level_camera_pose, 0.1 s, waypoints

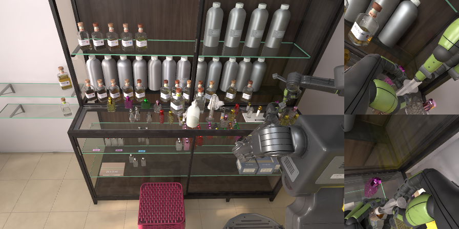R 718 764 1092, 0 100 1, 69 0 73, 9, tips 15 34 124, 24 58 125, 6 58 125, -10 41 64, -21 39 58. L 713 820 1092, 89 24 40, 41 0 -91, 15, tips 15 -31 124, 24 -60 126, 7 -60 125, -10 -43 56, -22 -41 51. Base. Camera 913, 2 64 77, 100 -3 0
R680691523500600501569500573009t500500500i500500500m500500500r500500500l500500500 L678705523589524540541500409015t500500500i500500500m500500500r500500500l500500500 B500500500

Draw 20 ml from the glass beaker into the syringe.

R680689523499600501568500573006t500503499i500499500m500499500r500500501 L678705523589524540541500409000t503477492i498513496m499509496 B501499500
